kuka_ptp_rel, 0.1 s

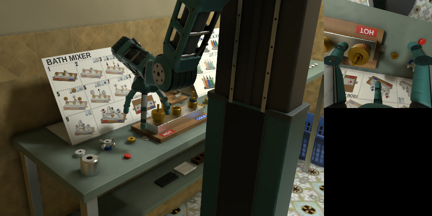R joints 103 19 79 -40 -100 -91, -78 -373 80, 1 0 -100, 95 -32 1, 148, tips 0 -85 152, 73 42 152, -73 42 152. Torso joints 805. Base. Camera 620 369 526, -67 -64 -38, -69 72 1

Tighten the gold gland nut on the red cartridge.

PTP_REL {A1 0.06, A2 -0.30, A3 0.55, A4 -0.01, A5 -0.08, A6 -0.14}
